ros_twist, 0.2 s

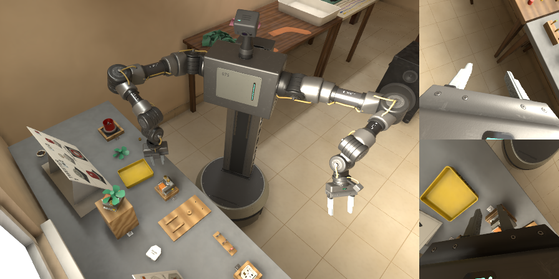R 490 -261 114, 0 0 -100, -54 84 0, 34. L 447 573 156, 50 29 -82, 50 -87 0, 73. Base. Camera 1200 288 1216, -63 -25 -73, -38 92 1

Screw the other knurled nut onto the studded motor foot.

right_twist: {linear: {x: -0.123, y: -0.168, z: -0.033}, angular: {x: -0.01, y: 0.03, z: 0.85}}
right_gripper: {position: 0.034}
left_twist: {linear: {x: 0.000, y: 0.000, z: 0.000}, angular: {x: 0.00, y: 0.00, z: 0.00}}
left_gripper: {position: 0.073}
cmd_vel: {linear: {x: 0.000, y: 0.000}, angular: {z: 0.00}}
